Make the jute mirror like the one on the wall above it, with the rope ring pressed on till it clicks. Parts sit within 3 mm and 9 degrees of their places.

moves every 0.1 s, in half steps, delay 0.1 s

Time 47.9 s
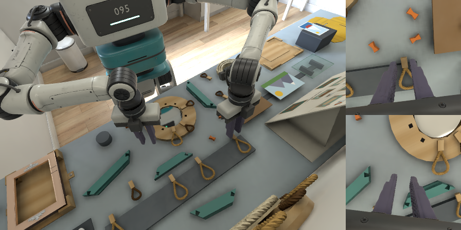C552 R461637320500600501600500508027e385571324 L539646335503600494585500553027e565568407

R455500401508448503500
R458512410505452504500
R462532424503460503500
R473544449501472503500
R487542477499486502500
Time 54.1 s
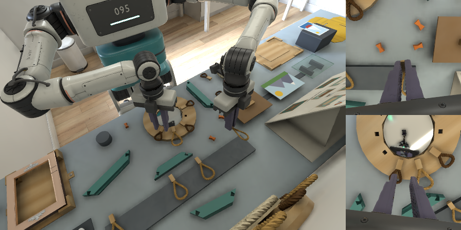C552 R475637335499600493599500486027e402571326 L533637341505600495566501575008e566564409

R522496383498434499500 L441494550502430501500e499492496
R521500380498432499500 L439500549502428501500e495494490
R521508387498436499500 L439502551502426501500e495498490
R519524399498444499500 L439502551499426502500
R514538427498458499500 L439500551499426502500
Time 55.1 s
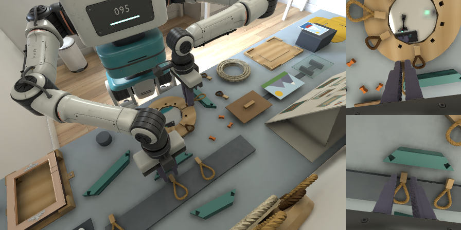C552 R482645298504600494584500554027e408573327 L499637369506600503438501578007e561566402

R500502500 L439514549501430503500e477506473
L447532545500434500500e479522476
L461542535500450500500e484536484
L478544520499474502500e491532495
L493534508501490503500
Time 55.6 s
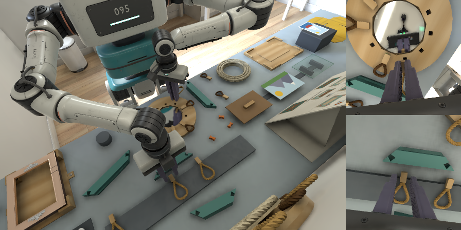C552 R482646298504600494584500554027e408573327 L486645380503600505408501538007e556572396

L499514502
hold
hold
R502510501 L501504498
R503522499501498503500 L503510499500498500500
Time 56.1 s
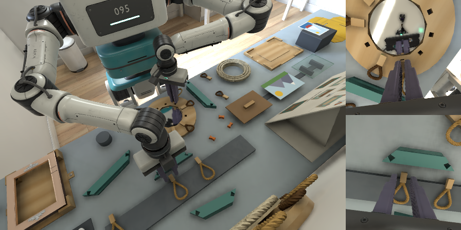C552 R482646298504600494584500554027e409573327 L486648380502600506407500537007e556573397

R501526498 L503512499
R500522500500500500500 L501510498
R500516500 L500510500
R501510498 L500510500
hold
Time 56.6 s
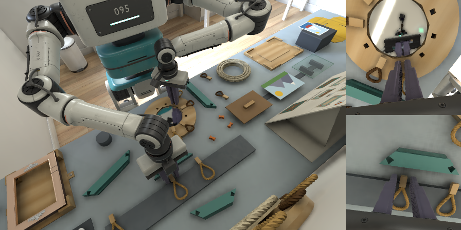C552 R482652298503600494584500554027e410576328 L486651380502600506407500536007e556575397

L500502500
hold
hold
R500500500500500500481 L500500500500500500514
hold
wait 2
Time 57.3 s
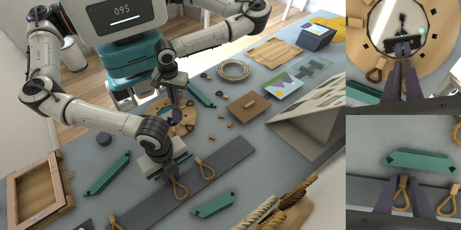C552 R482652298503600494584500554013e410576328 L486651380502600506407500536021e556575397

hold
hold
R499486502 L500486500500500500506
R499462504 L501462498
R502442520500494500497 L520442498498488499500
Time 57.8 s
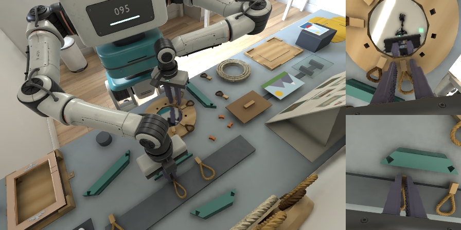C552 R482648298503600494584500554008e409574328 L486647380502600506407500536027e556573397

R508432545500482500500 L550436502496470501500
R516444573500470500500 L578450507494456500500
R521470594500460500500 L597476511493446502500
R524492605502456501500 L608494513491440501500
R526500610501454503500 L612500512492438497500
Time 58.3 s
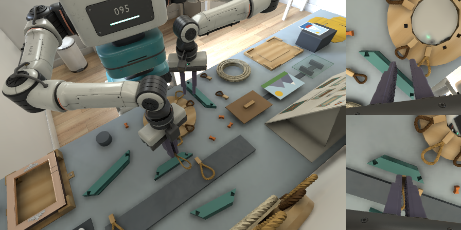C552 R487636319505600495564500577007e408569327 L508636381500600500400500493027e572567422

R525502609502454501500 L614500513493438496500
R525502608502454501500 L614502513493438496500
R525502608500454500500 L604512511493444496500
R527502608500454500500 L586532508493456496500
R525514597502460501500 L560542503495470496500
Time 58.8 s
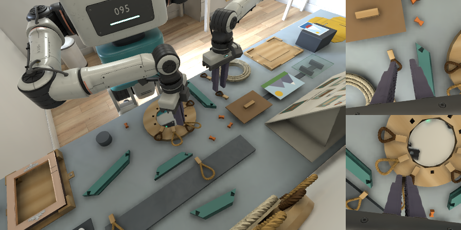C552 R494637350506600497524501597007e418569330 L537640385504600494418500443027e577567451

R520534578502468501500 L532540500499484497500e500502513
R515544551503478499500 L511528499
R507542523503488499500 L501512498
R504528506500496500500
R502512501 L500500500
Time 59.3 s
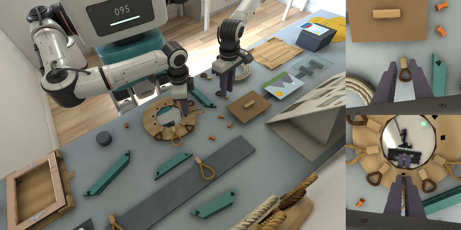C552 R498647362506600499506500600007e424574334 L541646385506600494422500437027e577567452

R500502500
hold
hold
R499506497 L500512500
R497512497501502498500 L498524499
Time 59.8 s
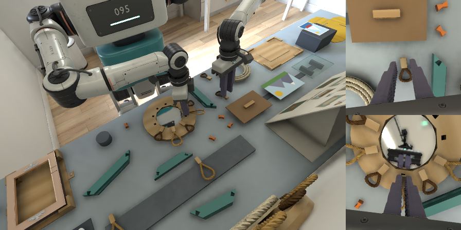C552 R497647362506600499506500600007e424575334 L542647385506600494422500437027e577568452

R499514497 L498526499
R501512498 L501524498
R500510500 L503518499
R499510502 L500510500
hold
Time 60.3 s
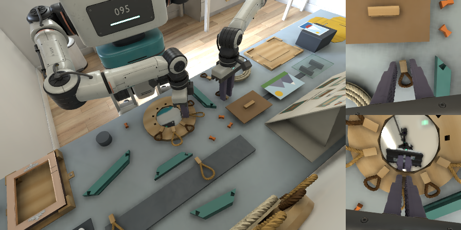C552 R497651362507600500507500600007e423576334 L542653384506600494422500437027e577569451

R500502500
hold
hold
R500500500500500500514 L501500498500500500481
hold
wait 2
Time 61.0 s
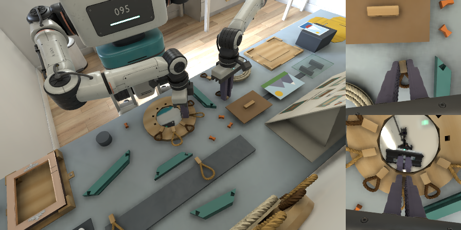C552 R497651362507600500507500600021e423577334 L542653384506600494422500437012e577570451

hold
hold
R501486498500500500506 L499486502
R497458495 L497460503500500500497
R500440475500514500500 L482440503499504502500
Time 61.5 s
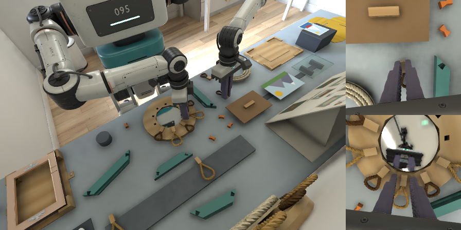C552 R497646361507600500507500600027e423574333 L541649384506600493422500437009e577568452

R506438439500534500500 L457428502501508503500
R513454410502550501500 L429440497506512502500
R520480391502562501500 L403468493507518504500e494488410
R521496380499566502500 L389490490507522504500
R521500380497566501500 L386500489507522504500
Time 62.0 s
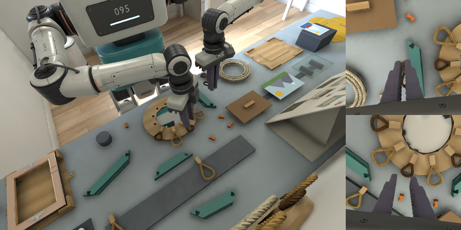C552 R501637336505600497553499585027e422569332 L520636383502600497414500449008e575565434

R521510387498562499500 L385502491507520504500
R521526399498554499500 L387500492507520504500
R516538427498540499500 L387500490506522506500
R508542463498520499500 L387500490506522506500e429502392
R505532485496506499500 L399512494505520504500e429508409
